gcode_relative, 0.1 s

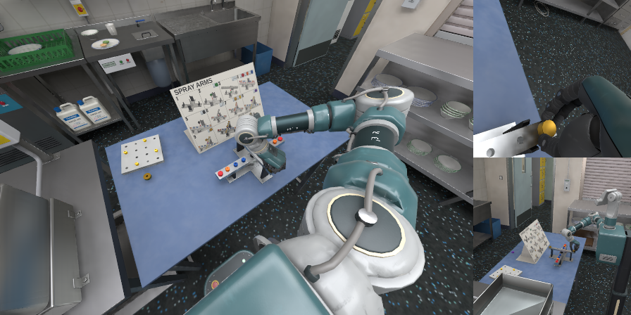R 310 -350 114, 0 0 -100, -73 -68 0, 14, tips 15 32 124, 24 61 125, 6 62 125, -9 41 58, -21 41 53. Base. Head -35 54. Camera 113 -47 649, 48 -33 -82, -57 -82 0

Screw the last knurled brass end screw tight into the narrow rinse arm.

G91 G1 X0.0 Y0.0 Z0.0 A-0.1 B0.1 C-11.8 S0.2
M100 (ring) -0.9 0.7 -1.3
M100 (little) -0.3 0.8 -1.8
